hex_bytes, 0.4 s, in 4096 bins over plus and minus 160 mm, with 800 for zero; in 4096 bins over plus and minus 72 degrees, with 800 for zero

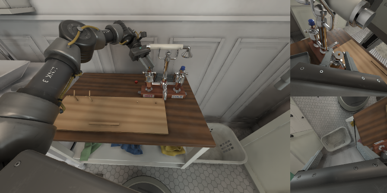R 462 188 225, 0 100 0, -96 0 28, 110. L 23 269 510, 55 53 -65, -76 0 -65, 38. Base. Head 16 44. Camera 459, 0 70 72, 100 0 0

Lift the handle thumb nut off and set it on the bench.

8008008008008008000007F98027F97FF7FB80CE91800800800800800
